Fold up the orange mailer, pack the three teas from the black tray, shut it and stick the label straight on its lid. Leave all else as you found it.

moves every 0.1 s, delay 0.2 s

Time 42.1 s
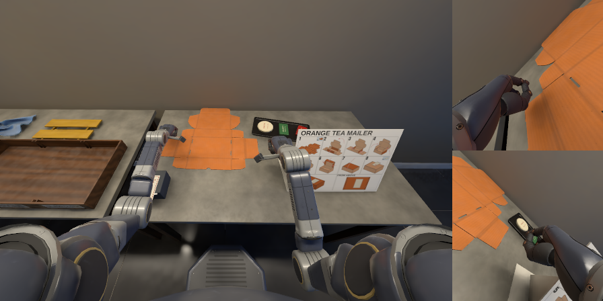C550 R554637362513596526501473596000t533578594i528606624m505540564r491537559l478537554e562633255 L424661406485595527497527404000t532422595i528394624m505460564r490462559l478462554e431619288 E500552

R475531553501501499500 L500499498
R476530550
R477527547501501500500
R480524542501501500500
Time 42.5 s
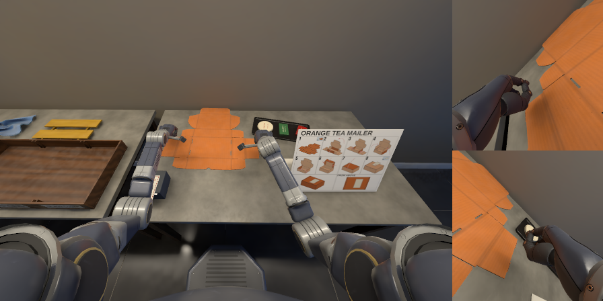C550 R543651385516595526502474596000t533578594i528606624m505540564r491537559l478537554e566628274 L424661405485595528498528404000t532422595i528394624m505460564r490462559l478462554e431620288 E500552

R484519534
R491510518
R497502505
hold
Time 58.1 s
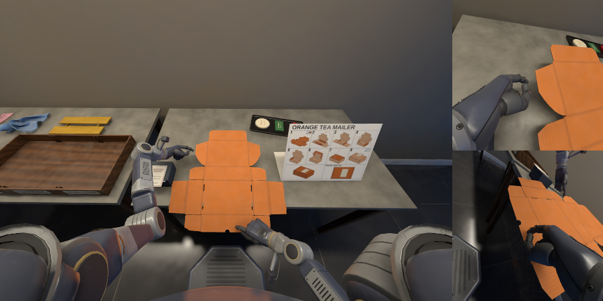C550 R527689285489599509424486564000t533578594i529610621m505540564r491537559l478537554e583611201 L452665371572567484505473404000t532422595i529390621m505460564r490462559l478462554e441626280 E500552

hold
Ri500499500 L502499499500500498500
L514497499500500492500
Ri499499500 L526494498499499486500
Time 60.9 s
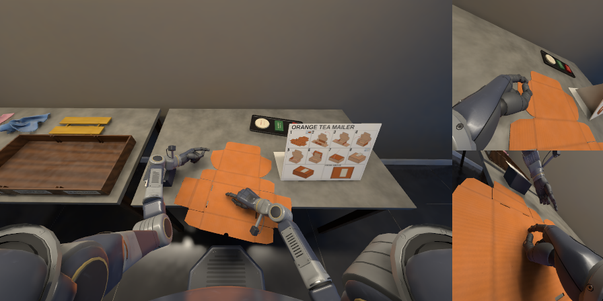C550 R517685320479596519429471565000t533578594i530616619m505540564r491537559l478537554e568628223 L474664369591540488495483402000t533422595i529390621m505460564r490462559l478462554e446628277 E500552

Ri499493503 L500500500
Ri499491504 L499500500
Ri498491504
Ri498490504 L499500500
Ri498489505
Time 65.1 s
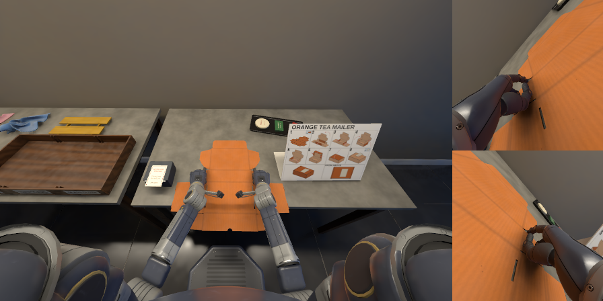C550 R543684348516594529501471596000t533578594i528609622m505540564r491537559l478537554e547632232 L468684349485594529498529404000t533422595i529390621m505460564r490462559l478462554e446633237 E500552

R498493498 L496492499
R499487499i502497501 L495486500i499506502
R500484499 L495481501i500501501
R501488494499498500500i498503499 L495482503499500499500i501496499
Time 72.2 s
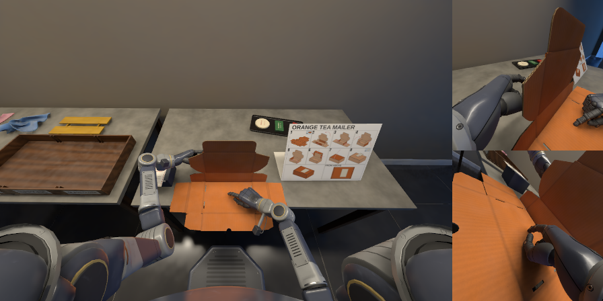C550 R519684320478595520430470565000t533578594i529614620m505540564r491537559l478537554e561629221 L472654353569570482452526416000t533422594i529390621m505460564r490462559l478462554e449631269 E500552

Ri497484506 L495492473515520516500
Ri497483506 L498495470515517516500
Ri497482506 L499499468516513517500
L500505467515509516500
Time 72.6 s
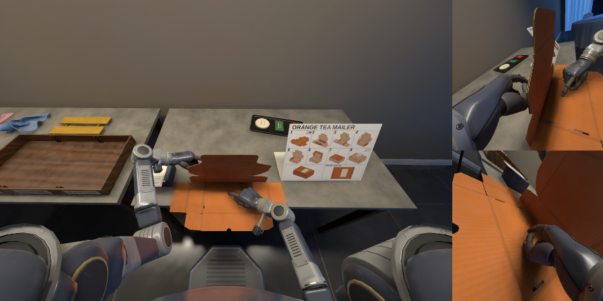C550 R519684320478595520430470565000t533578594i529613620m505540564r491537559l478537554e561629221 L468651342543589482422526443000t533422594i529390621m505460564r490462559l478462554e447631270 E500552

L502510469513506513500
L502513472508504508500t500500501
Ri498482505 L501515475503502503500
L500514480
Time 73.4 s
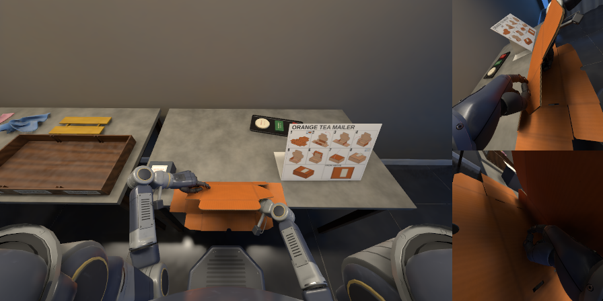C550 R519684320478595520430470565000t533578594i529613620m505540564r491537559l478537554e561629221 L467659322519598499410517459000t532421594i528390621m505460564r490462559l478462554e450634245 E500552

Ri498479506 L498487524494498495500
Ri498478506 L497486530493497495500
L497488533494496495500t501501501
L493494536495494496500
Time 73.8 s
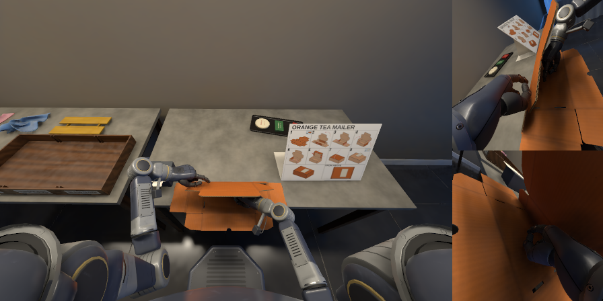C550 R519684321478595521430470565000t533578594i529611621m505540564r491537559l478537554e561629221 L467655330525596492412520456000t532422594i529390621m505460564r490462559l478462554e449634254 E500552

Ri497478505 L485502542496491498500
L477509541496488499500
L472513535495487500500
Ri496478505 L470516520496485502500
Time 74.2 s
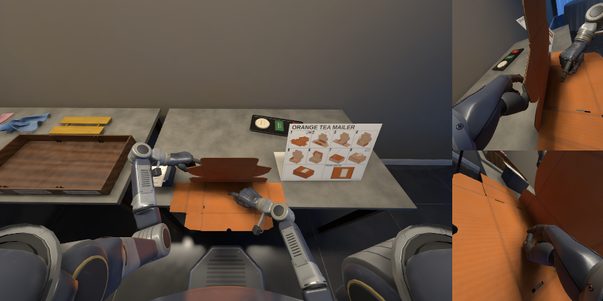C550 R519684321478595521430470565000t533578594i529611621m505540564r491537559l478537554e561629221 L462654346531594488418520446000t533423595i529390621m505460564r490462559l478462554e446631270 E500552

L470517500497484506500t499499500
L473517486498485509500
L477516483499486511500t499499499
L483512487499489509500t500500499
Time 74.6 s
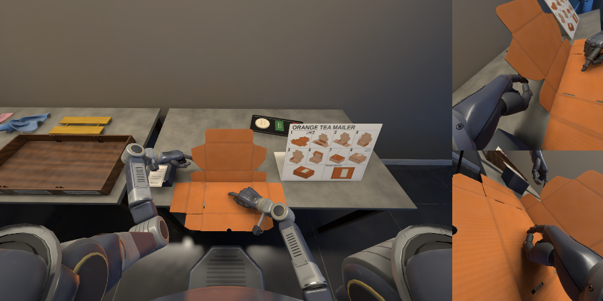C550 R519684320478595521430470565000t533578594i529610621m505540564r491537559l478537554e561629220 L449661352529595488432512428000t533422595i528390621m505460564r490462559l478462554e444629274 E500552

L492505494
L499501499
hold
hold
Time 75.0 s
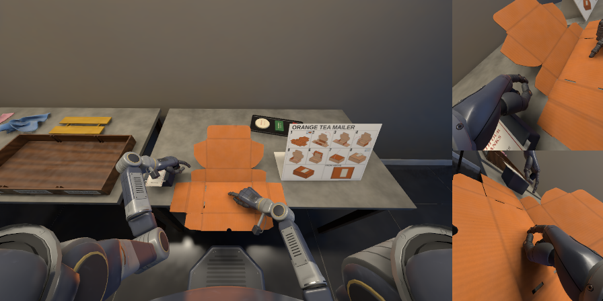C550 R519684321478595521430470565000t533578594i528610621m505540564r491537559l478537554e561629221 L442665348522597490441505420000t533422594i529390621m505460564r490462559l478462554e446632267 E500552

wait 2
L502500499
Ri498479505
hold
L501499500
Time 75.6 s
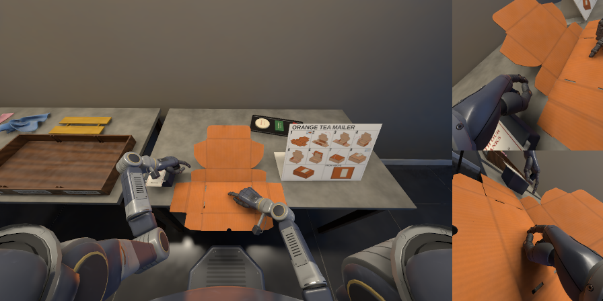C550 R519684321478595521430470565000t533578594i528610621m505540564r491537559l478537554e561629221 L443665348521597490440505420000t533422594i529390621m505460564r490462559l478462554e446632266 E500552

hold
L502502499
L508514498
L514525496500499500500
L515527494
Ri497479505 L513521492501499501500
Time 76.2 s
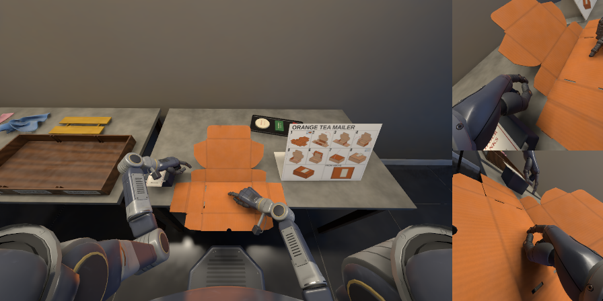C550 R519684321478595521430470565000t533578594i529610621m505540564r491537559l478537554e561629221 L444668348521597490440505420000t533422594i529390621m505460564r490462559l478462554e446632265 E500552

L507503486502499504500
L502486479503500507500
L505479476505503506500
Ri496479505 L511479477507505504500i501501501
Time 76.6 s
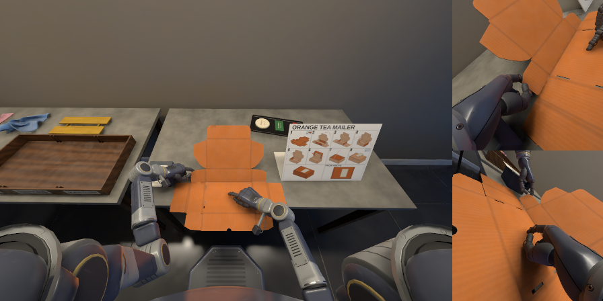C550 R519684321478595521430470565000t533578594i529610621m505540564r491537559l478537554e561629221 L449676345520598491442505419000t533422594i528389621m505460564r490462559l478462554e448633258 E500552

L522482478508502503500
L532486480508496503500i502500500
L542493483506486501500
L548500488505478499500
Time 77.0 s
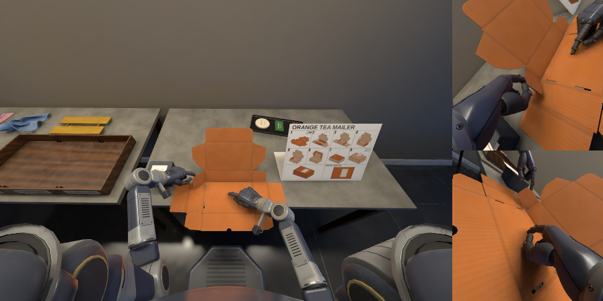C550 R519684321478595520430470565000t533578594i529610621m505540564r491537559l478537554e561629221 L453667335512599501439508421000t533422594i528391622m505460564r490462559l478462554e451634244 E500552

Ri497478506 L544507495507477499500
L537511502510481501500
Ri498478506 L526511505509488501500i501499499
Ri498479505 L517510506506494499500
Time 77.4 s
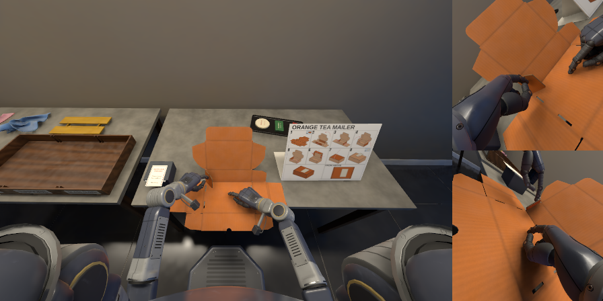C550 R519684321478595521430470565000t533578594i528611621m505540564r491537559l478537554e561629221 L471667330509599513462515409000t533422594i529391622m505460564r490462559l478462554e449630225 E500552

L509508505504496499500
L504505503502498499500
L497499499499501499500
L489493495495505499500
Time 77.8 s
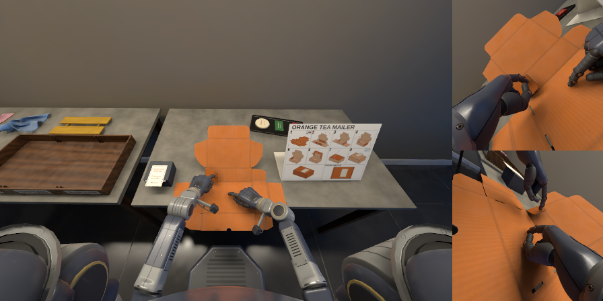C550 R519684321478595521430470565000t533578594i529610622m505540564r491537559l478537554e561629221 L479671332506597524474525407000t533422594i529390621m505460564r490462559l478462554e449629221 E500552

L481489493493508500500i500500501
L475486495492511501500i499501501
L470486501493514503500i499500501
L466487506495517504500i499500500
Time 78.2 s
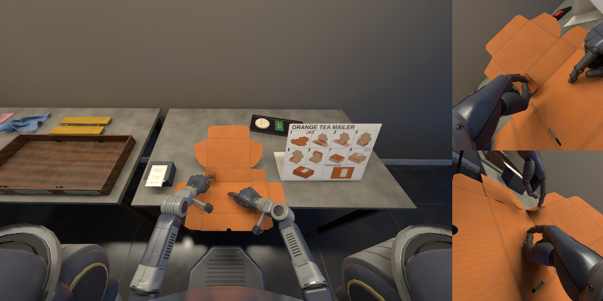C550 R519684321478595521430470565000t533578594i529610621m505540564r491537559l478537554e561629221 L475668330509598518469520407000t533422594i530390621m505460564r490462559l478462554e448629222 E500552

L465489509497518505500
L468491510498517504500
Ri497479504 L480494506498511502500
hold
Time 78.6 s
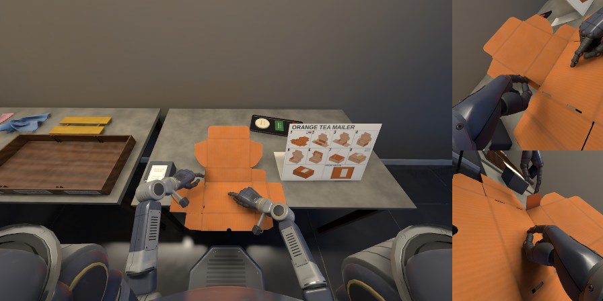C550 R519684321478595521430470565000t533578594i529610622m505540564r491537559l478537554e561629221 L461663332507599509447511416000t533422594i529390622m505460564r490462559l478462554e450633233 E500552

L500500500
hold
R504509495 L501500496500500501500
R501498496 L502501478503502502500
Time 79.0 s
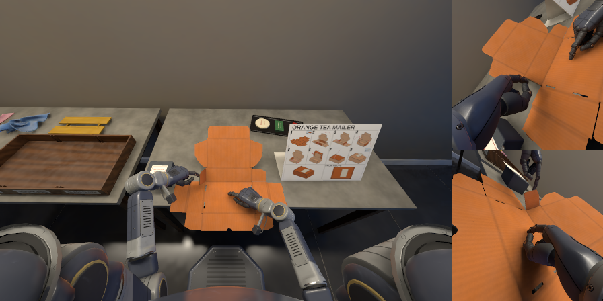C550 R519684321478595521430470565000t533578594i529610621m505540564r491537559l478537554e561629221 L456661333506600507439509422000t533422594i529390621m505460564r490462559l478462554e451634240 E500552

R498487497497498496500i497479505 L503502458505504504500
R498488501497494496500 L503502443506505505500
R498493506498488497500i500494501 L503502436507506505500
R499496513498482497500i502509499 L503503436507507505500e511458427
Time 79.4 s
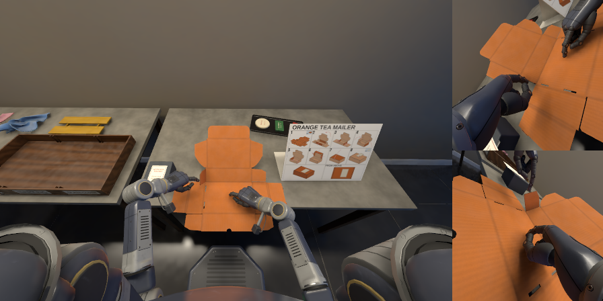C550 R519681320479596519429472565000t533578594i527596625m505540564r491537559l478537554e561629220 L456662324503599510436510424000t533422594i529390621m505460564r490462559l478462554e451631228 E500552

R500497517498477497500i502514498 L504505440507507505500
R500498516499478498500i502514497 L505506448508506505500
R500499512499482498500i501510497 L507508456508506505500
R501503507499488499500i501507497 L514514465510507504500
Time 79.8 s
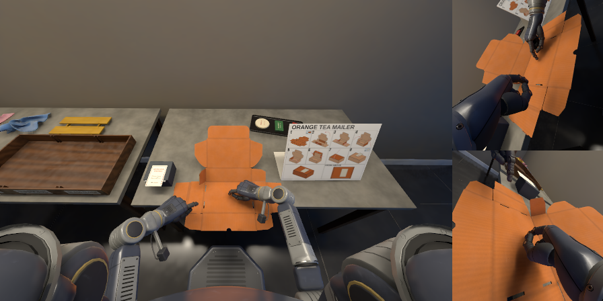C550 R518679326480597511414477545000t533578594i528598625m505540564r491537559l478537554e556633235 L457663298497598521428513432000t533422594i529390621m505460564r490462559l478462554e455614198 E500552

R500507503500493500500 L521522472513508503500e489466478
R500512501500496500500 L526528478514508502500e484480488
R500514501500497500500i500501500 L528531483513507502500e490494497
R500514501500498500500 L528532486512506501500
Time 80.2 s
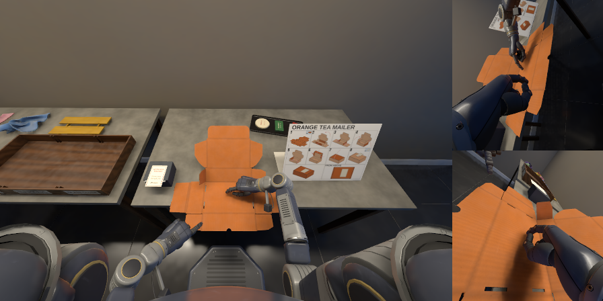C550 R518680329480598506406479527000t533578594i529609621m505540564r491537559l478537554e553634246 L463669283494593537421518442000t533422594i529390621m505460564r490462559l478462554e453594182 E500552

R500515500500498499500 L527531491510505500500
R500515500 L523526500507504500500
Ri499496502 L515518510
Ri498490505 L507510517501501500500
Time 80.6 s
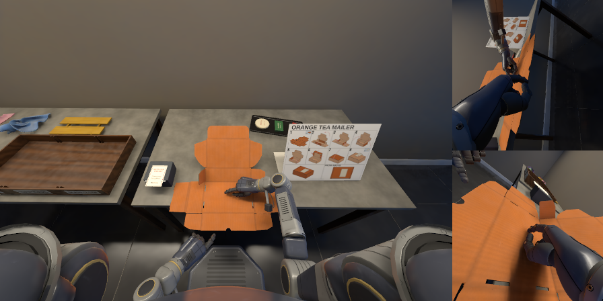C550 R518684330477597506406476524000t533578594i530614619m505540564r491537559l478537554e552634250 L474681278496586551417526451000t533422594i529390621m505460564r490462559l478462554e456595183 E500552

Ri498488505 L502504520
Ri497487506 L500494517
Ri497487506 L499482510e484498497
Ri497485506 L499474508e477493493
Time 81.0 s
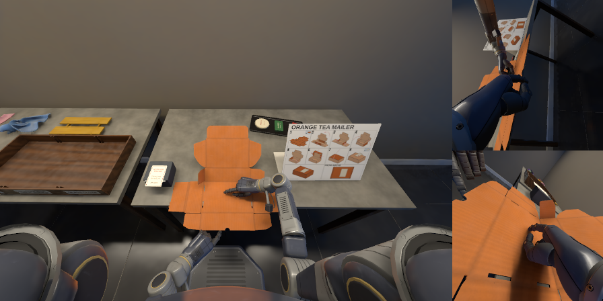C550 R518685331475597506406474523000t533578594i530619617m505540564r491537559l478537554e551634250 L480687283497583556415528455000t533422594i529390621m505460564r490462559l478462554e457602187 E500552

Ri498484507 L499472509499500500500e472495495
L500474512497500500500e475498498
Ri498482507 L500475515497500500500i497496498
Ri499483506 L501477518496500500500
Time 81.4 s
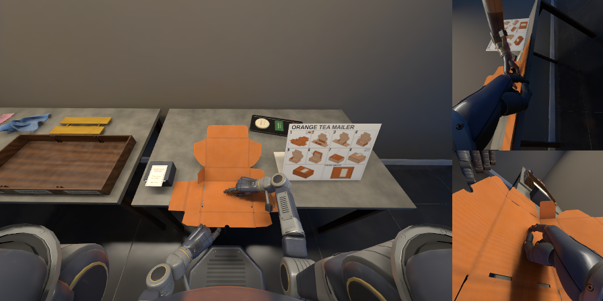C550 R517685331475597506406474523000t533578594i529618618m505540564r491537559l478537554e552634250 L480679287497584555414526455000t533422594i531393622m505460564r490462559l478462554e448600186 E500552

Ri499482507 L501481521494501500500i496494498
Ri499481507 L500485524491501499500
Ri499480507 L499488527489501499500i497494498
Ri499479507 L498493528487501499500i497493497
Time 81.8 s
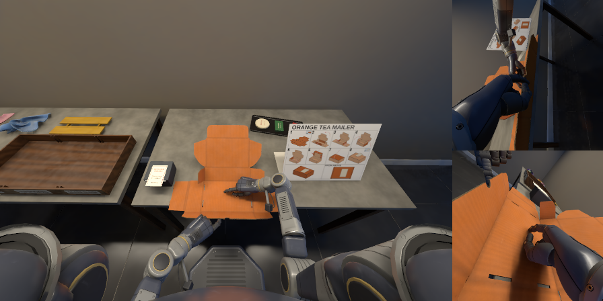C550 R518685331475597507406474523000t533578594i529617618m505540564r491537559l478537554e552634250 L480670293497587549413522455000t533422594i530394622m505460564r490462559l478462554e450603188 E500552

Ri499478507 L498499529486501498500i497493497
Ri499477507 L498503529485501498500i497493497
Ri499476507 L499506527484500499500i497494498
Ri499475507 L499509524486500500500
